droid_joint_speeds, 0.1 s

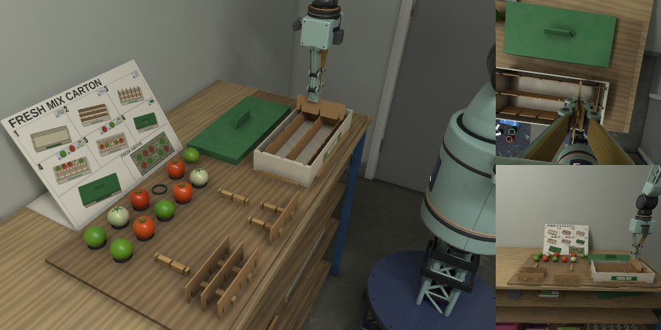R joints -8 22 135 0 23 8, 535 72 149, 1 0 -100, 0 -100 0, 2. Torso joints 147. Base. Camera 161 1184 695, 39 -72 -58, -88 -48 1

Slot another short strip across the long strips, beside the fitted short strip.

[0.00, 0.09, 0.02, 0.00, -0.11, 0.00, 1.00, 0.000, 0.000, 0.000, 0.00]
